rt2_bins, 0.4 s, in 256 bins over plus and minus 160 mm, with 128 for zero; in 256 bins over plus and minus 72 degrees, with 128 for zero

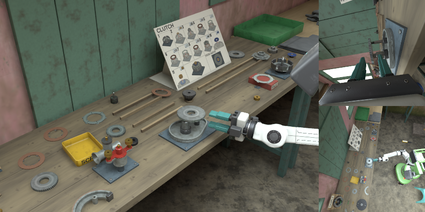R 814 -196 901, 100 2 0, 0 0 -100, 36. Base. Camera 467 826 1625, 41 -74 -53, -88 -48 -2

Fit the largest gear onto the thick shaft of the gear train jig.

0 155 130 129 129 128 128 156 128 128 128
